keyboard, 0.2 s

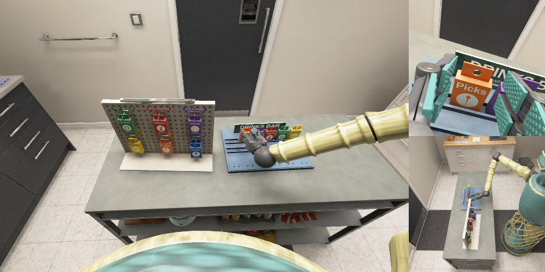R 225 670 651, -6 38 92, 100 0 7, 56. Base. Camera 801, 0 73 69, 100 0 0

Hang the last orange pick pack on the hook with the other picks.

> d1 w1
